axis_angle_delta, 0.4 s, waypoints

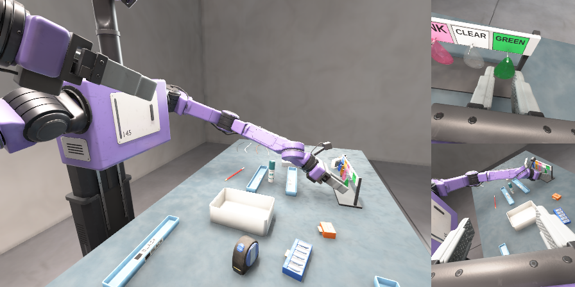R 368 -273 1228, 20 91 -36, 94 -28 -20, 94. L 772 264 858, 83 5 -55, 3 -100 -3, 28. Base. Camera 616 -519 1223, -37 88 -28, 92 38 -2

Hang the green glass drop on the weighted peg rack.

right position: 0.0 0.0 0.0
left position: -1.1 0.0 0.2; rotation: -0.99 -0.11 0.13 0.3; gripper: 2.1
base: 0.1 0.0 0.0
